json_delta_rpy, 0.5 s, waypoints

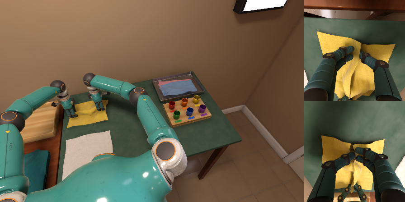R 599 -24 892, 0 0 -100, -100 7 0, 0, tips 0 -6 143, 12 9 145, -12 9 145. L 626 148 868, -3 0 -100, 100 -9 -3, 7, tips 0 15 146, 12 -9 147, -12 -10 147. Base. Camera -124 -114 1685, 62 -22 -75, -35 -94 -1

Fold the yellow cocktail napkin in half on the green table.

{"right": {"position": {"x": 0.1, "y": 0.2, "z": 0.4}, "thumb": {"thumb_x": 0.0, "thumb_y": 4.1, "thumb_z": -2.0}, "index": {"index_x": 0.0, "index_y": -3.3, "index_z": -1.2}, "middle": {"middle_x": 0.0, "middle_y": -4.9, "middle_z": -2.0}}, "left": {"position": {"x": -4.3, "y": 1.0, "z": -3.0}, "rotation": {"roll": 0.1, "pitch": 0.5, "yaw": -0.1}, "grip": 0.00, "thumb": {"thumb_x": 0.0, "thumb_y": -7.4, "thumb_z": -0.5}, "index": {"index_x": 0.0, "index_y": 7.7, "index_z": -0.2}, "middle": {"middle_x": 0.0, "middle_y": 8.8, "middle_z": 0.3}}, "base": {"forward": 0.1, "left": -0.3, "turn_left": 0.0}}
